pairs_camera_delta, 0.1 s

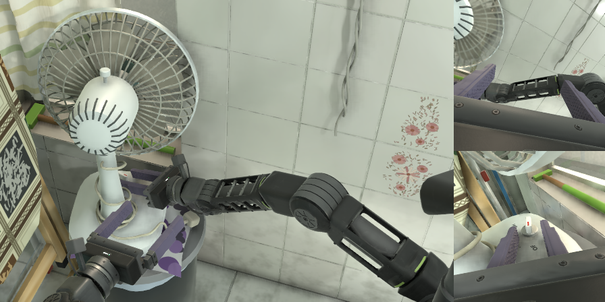R -241 71 1884, -81 -13 57, 54 -56 63, 38. L -141 123 1419, 50 -59 63, 85 19 -49, 110. Camera 1928, 2 -67 -74

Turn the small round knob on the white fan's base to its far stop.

R: position x=-5 y=-3 z=+3 rotation rx=-2.7 ry=+2.0 rz=+2.8 grip=+1 | L: position x=+0 y=+0 z=+0 rotation rx=+0.0 ry=-0.1 rz=+0.0
